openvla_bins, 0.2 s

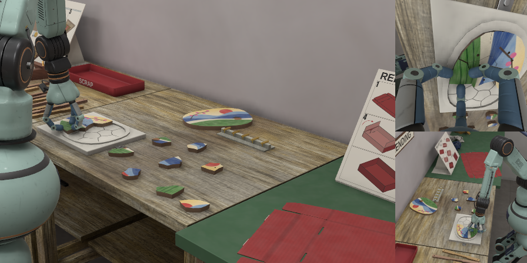R -378 -10 1830, 11 91 39, 93 -23 27, 32, tips 0 -25 133, 21 11 133, -20 11 133. Base. Camera 660, 1 -94 -35

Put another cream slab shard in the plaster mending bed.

128 128 128 128 128 128 31 128 125 130 133 132 132 123 131 131 128 128 128
